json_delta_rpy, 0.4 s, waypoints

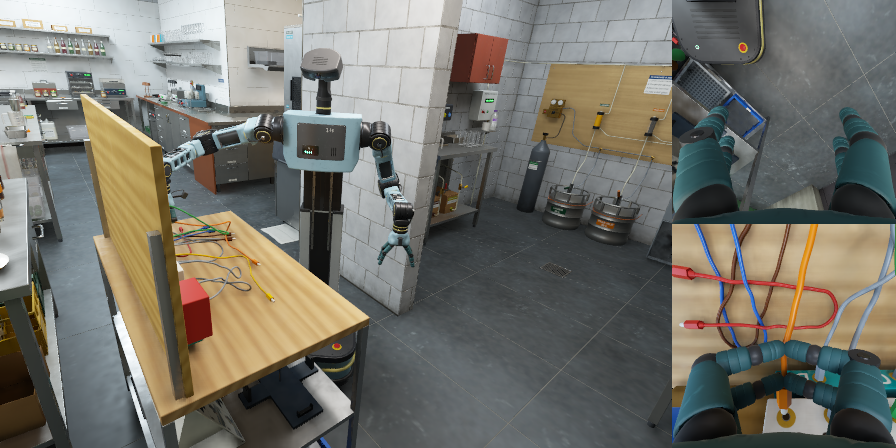R 346 -565 953, 0 0 -100, 76 66 0, 0, tips 19 -6 109, 19 7 109, -19 7 108, -19 -7 108. L 271 339 835, 0 0 -100, 0 100 0, 112, tips 19 66 131, 19 -66 131, -19 -66 131, -19 66 131. Base. Camera 1600 129 1540, -92 -3 -39, -6 100 5

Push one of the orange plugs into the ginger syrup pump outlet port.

{"right": {"position": {"x": 9.7, "y": -7.7, "z": 0.2}, "rotation": {"roll": 1.2, "pitch": 0.9, "yaw": 0.4}, "thumb": {"thumb_x": 0.0, "thumb_y": 14.9, "thumb_z": -14.1}, "index": {"index_x": 0.0, "index_y": -21.6, "index_z": -22.9}, "middle": {"middle_x": 0.0, "middle_y": -18.9, "middle_z": -20.2}, "ring": {"ring_x": 0.0, "ring_y": 19.1, "ring_z": -20.4}}, "left": {"position": {"x": 0.0, "y": 0.1, "z": -0.1}, "thumb": {"thumb_x": 0.0, "thumb_y": 0.1, "thumb_z": 0.0}, "ring": {"ring_x": 0.0, "ring_y": 0.1, "ring_z": -0.1}}, "base": {"forward": 0.2, "left": 0.1, "turn_left": 0.0}}
